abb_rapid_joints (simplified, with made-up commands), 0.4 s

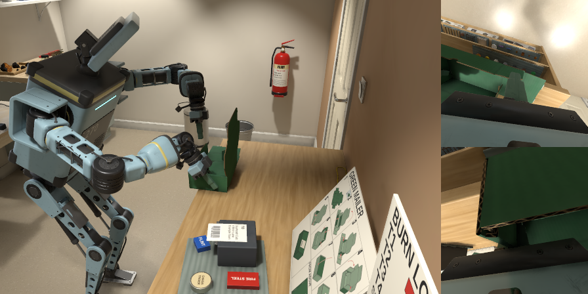R joints 98 27 -82 94 39 -76 71, 635 -105 868, 60 0 -80, 0 100 1, 9. L joints 115 47 -88 111 87 -78 65, 506 172 935, 14 -19 -97, 0 98 -19, 0. Torso joints 404. Base. Camera 892 -1217 1605, -19 87 -45, 98 21 0
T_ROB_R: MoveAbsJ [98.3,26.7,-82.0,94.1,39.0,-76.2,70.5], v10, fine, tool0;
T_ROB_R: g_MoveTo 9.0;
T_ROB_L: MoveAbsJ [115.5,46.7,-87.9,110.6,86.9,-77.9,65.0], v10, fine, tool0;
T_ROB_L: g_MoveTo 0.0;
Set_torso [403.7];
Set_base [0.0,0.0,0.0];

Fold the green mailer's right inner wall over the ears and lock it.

T_ROB_R: MoveAbsJ [97.9,27.0,-82.3,94.4,38.7,-75.6,70.4], v20, fine, tool0;
T_ROB_R: g_MoveTo 24.0;
T_ROB_L: MoveAbsJ [115.5,46.6,-87.8,110.4,87.0,-78.0,64.9], v10, fine, tool0;
